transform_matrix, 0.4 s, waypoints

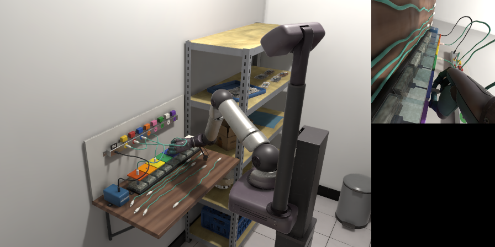R 669 -154 953, 92 3 -40, 3 99 15, 0, tips 14 36 105, 19 55 108, 7 45 62, -10 43 56, -22 42 50. Base. Camera -328 1153 1854, 51 -76 -41, -83 -56 0
matrix: -0.397 0.035 0.917 0.669 0.152 0.988 0.029 -0.154 -0.905 0.151 -0.398 0.953; gripper: 0.000; thumb: 0.014 0.036 0.105; index: 0.019 0.055 0.108; middle: 0.007 0.045 0.062; ring: -0.010 0.043 0.056; little: -0.022 0.042 0.050
base: 0.000 0.000 0.000

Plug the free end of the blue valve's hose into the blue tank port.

matrix: -0.402 0.037 0.915 0.667 0.149 0.988 0.026 -0.156 -0.903 0.147 -0.403 0.955; thumb: 0.020 0.056 0.093; index: 0.023 0.035 0.093; middle: 0.007 0.045 0.063; ring: -0.010 0.042 0.056
